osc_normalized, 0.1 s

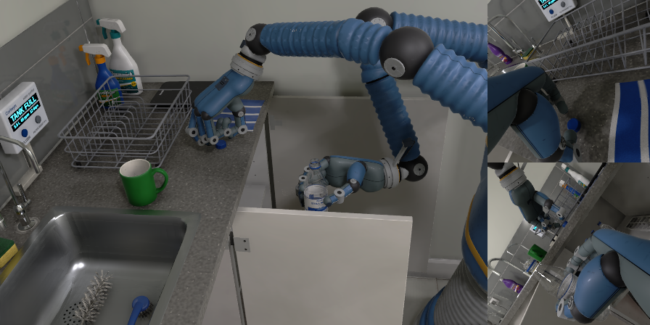R 598 62 829, 50 86 -1, 86 -50 1, 56, tips 27 32 198, 37 114 199, 7 114 199, -22 115 193. L 877 -33 932, 0 1 -100, -82 -58 0, 25, tips 30 -40 176, 30 -110 178, 11 -70 119, -18 -64 107. Camera 489 1186 1719, 21 -80 -56, -98 -19 -10

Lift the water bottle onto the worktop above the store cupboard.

[0.000, 0.000, 0.000, 0.000, 0.000, 0.000, 0.46, 0.000, 0.000, 0.000, 0.000, 0.000, 0.000, 0.000, 0.000, 0.000, 0.000, 0.000, 0.000, -0.002, -0.003, -0.019, 0.000, 0.000, 0.000, 0.68, 0.000, 0.000, 0.000, 0.000, 0.000, 0.000, 0.000, 0.000, 0.000, 0.000, 0.000, 0.000]
